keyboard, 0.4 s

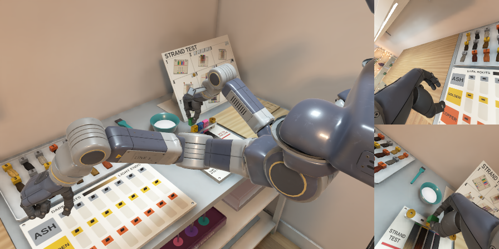R 36 580 904, 0 100 0, -64 0 76, 3, tips 15 33 124, 16 56 126, 7 45 63, -10 43 56, -22 42 51. L -276 528 429, 1 100 0, 100 -1 -2, 36, tips 16 -21 124, 24 -72 126, 6 -72 125, -10 -40 66, -22 -39 60. Base. Camera 692, 2 56 83, 100 -3 0

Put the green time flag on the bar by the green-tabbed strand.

R> a7 f30 s4 q3 x2
